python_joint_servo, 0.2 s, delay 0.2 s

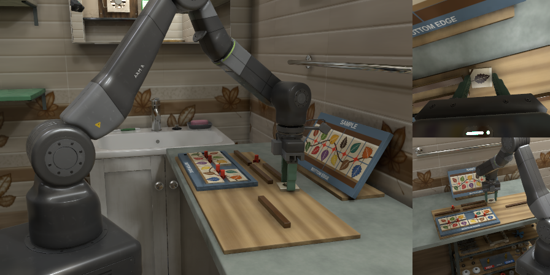R joints 10 47 78 0 55 27, 589 -158 878, 0 0 -100, -60 -80 0, 50. Torso joints 440. Base. Camera -188 -773 1215, 62 76 -22, 77 -63 -1
arm.servo_j([0.172, 0.821, 1.361, 0.001, 0.960, 0.470])
arm.gripper.move(0.050)
torso.move(0.440)
base.move(0.000, 0.000, 0.000)

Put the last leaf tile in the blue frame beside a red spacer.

arm.servo_j([0.166, 0.772, 1.355, -0.005, 1.008, 0.454])
arm.gripper.move(0.049)
